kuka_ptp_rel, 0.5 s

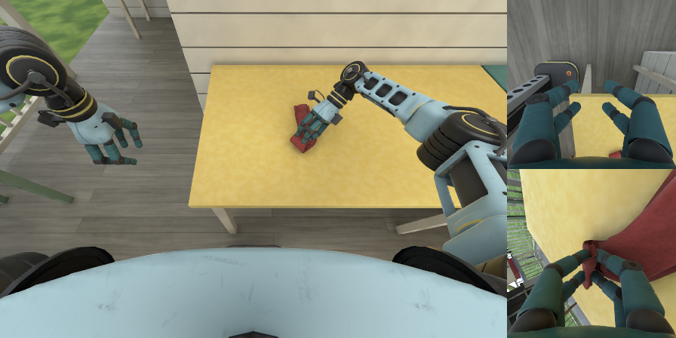R joints 72 34 -86 53 -59 89 -109, 512 -174 838, -36 55 -75, 41 -63 -66, 1, tips 18 -8 132, 19 9 132, -19 5 131, -19 -15 132. L joints 111 83 -103 129 -83 94 46, 362 308 970, 0 0 -100, 100 0 0, 32, tips 18 25 131, 19 -24 131, -19 -24 131, -19 24 131. Torso joints 661. Base. Head 0 62. Camera 118 1 1342, 47 0 -88, 0 -100 0

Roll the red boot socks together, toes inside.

R: PTP_REL {A1 4.54, A2 3.29, A3 -5.07, A4 10.01, A5 -7.58, A6 -6.08, A7 7.11}
R: GRIP(43.7)
R: SET_thumb({thumb_x 0.0, thumb_y -32.5, thumb_z 3.7})
R: SET_index({index_x 0.0, index_y 34.9, index_z 6.2})
R: SET_middle({middle_x 0.0, middle_y 36.5, middle_z 5.9})
R: SET_ring({ring_x 0.0, ring_y -29.4, ring_z 5.9})
L: GRIP(32.8)
